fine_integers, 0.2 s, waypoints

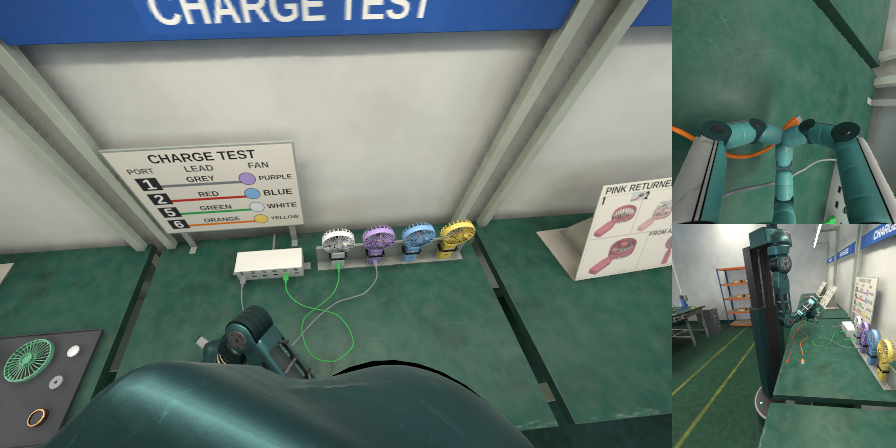R 58 376 65, -5 64 -76, 84 44 32, 1, tips 0 -10 137, 5 3 135, -9 5 137. Base. Head 34 52. Camera 92 43 764, 51 35 -78, 56 -83 0
5824,37594,6519,-12416,-23356,-8151,50,0,-954,13706,498,288,13516,-897,518,13721,0,0,0,5992,9021

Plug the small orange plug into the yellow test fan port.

10837,35762,6430,-13734,-22800,-8885,0,0,434,12667,-1004,-614,12109,793,-476,12177,-2,0,-4,5986,9020
